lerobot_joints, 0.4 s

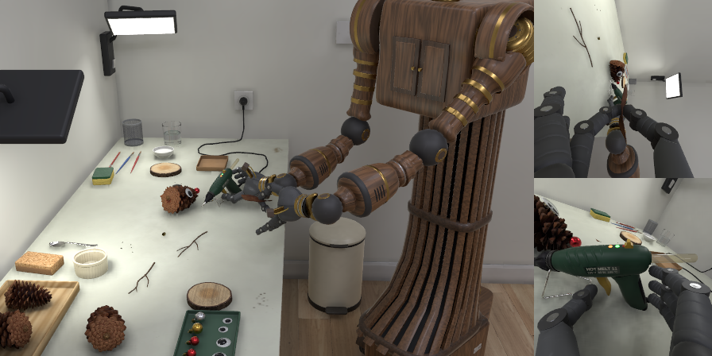R joints 1 3 76 -73 -77 162, 467 -486 39, 15 -95 -27, -85 -27 46, 74, tips 0 -47 145, 23 45 147, 0 45 147, -23 44 147. L joints 38 -13 40 69 -76 75, 640 -134 162, 4 -98 -22, -11 -22 97, 0, tips 0 8 144, 23 -86 142, 0 -6 147, -23 -86 142. Torso joints 805. Camera 1637 986 860, -62 -68 -39, -74 67 0
{"right_j1.pos": 0.8, "right_j2.pos": 3.3, "right_j3.pos": 76.1, "right_j4.pos": -73.0, "right_j5.pos": -77.2, "right_j6.pos": 161.8, "right_grip.pos": 59, "right_thumb_x.pos": 0.0, "right_thumb_y.pos": -46.7, "right_thumb_z.pos": 144.9, "right_index_x.pos": 23.0, "right_index_y.pos": 44.8, "right_index_z.pos": 146.8, "right_middle_x.pos": 0.0, "right_middle_y.pos": 44.8, "right_middle_z.pos": 146.8, "right_ring_x.pos": -23.0, "right_ring_y.pos": 44.5, "right_ring_z.pos": 146.6, "left_j1.pos": 37.7, "left_j2.pos": -12.9, "left_j3.pos": 40.1, "left_j4.pos": 69.4, "left_j5.pos": -75.8, "left_j6.pos": 74.7, "left_grip.pos": 0, "left_thumb_x.pos": 0.0, "left_thumb_y.pos": 7.9, "left_thumb_z.pos": 144.3, "left_index_x.pos": 23.0, "left_index_y.pos": -85.5, "left_index_z.pos": 141.9, "left_middle_x.pos": 0.0, "left_middle_y.pos": -5.9, "left_middle_z.pos": 146.5, "left_ring_x.pos": -23.0, "left_ring_y.pos": -85.5, "left_ring_z.pos": 141.9, "t1.pos": 805.4}

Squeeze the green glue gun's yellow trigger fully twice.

{"right_j1.pos": 1.5, "right_j2.pos": 4.8, "right_j3.pos": 74.6, "right_j4.pos": -71.8, "right_j5.pos": -76.5, "right_j6.pos": 162.5, "right_grip.pos": 59, "right_thumb_x.pos": 0.0, "right_thumb_y.pos": -46.4, "right_thumb_z.pos": 145.0, "right_index_x.pos": 23.0, "right_index_y.pos": 45.2, "right_index_z.pos": 146.8, "right_middle_x.pos": 0.0, "right_middle_y.pos": 45.4, "right_middle_z.pos": 146.8, "right_ring_x.pos": -23.0, "right_ring_y.pos": 44.6, "right_ring_z.pos": 146.6, "left_j1.pos": 37.6, "left_j2.pos": -12.9, "left_j3.pos": 40.2, "left_j4.pos": 69.4, "left_j5.pos": -75.8, "left_j6.pos": 74.7, "left_grip.pos": 0, "left_thumb_x.pos": 0.0, "left_thumb_y.pos": 2.4, "left_thumb_z.pos": 141.7, "left_index_x.pos": 23.0, "left_index_y.pos": -85.4, "left_index_z.pos": 142.0, "left_middle_x.pos": 0.0, "left_middle_y.pos": 1.4, "left_middle_z.pos": 143.4, "left_ring_x.pos": -23.0, "left_ring_y.pos": -85.4, "left_ring_z.pos": 142.0, "t1.pos": 805.4}
